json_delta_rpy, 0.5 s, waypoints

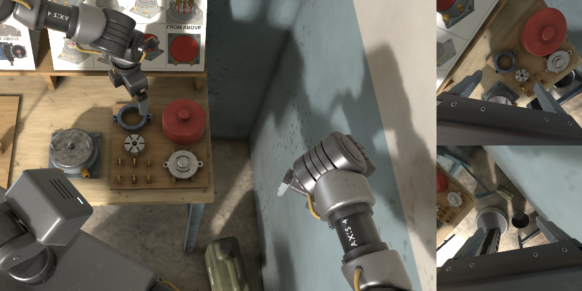R 402 -373 341, 0 0 -100, 0 -100 0, 110. L 534 133 168, 0 -2 -100, -49 -87 2, 110. Camera 18 -257 1210, 43 11 -90, 44 -89 10

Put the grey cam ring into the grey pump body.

{"right": {"position": {"x": -0.4, "y": -0.5, "z": 0.0}}, "left": {"position": {"x": 3.6, "y": 10.1, "z": -17.6}, "rotation": {"roll": 1.2, "pitch": 0.2, "yaw": 9.8}}}
